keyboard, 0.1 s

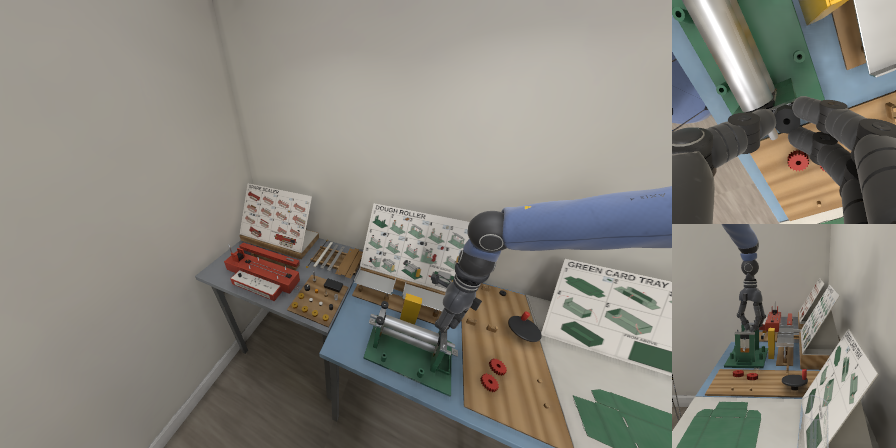R 342 648 405, 0 100 0, 76 0 65, 13, tips 0 -19 176, 15 17 178, -15 15 178. Base. Camera 829, 0 56 83, 100 0 0

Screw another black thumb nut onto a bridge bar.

> f1 w1 e3 x13
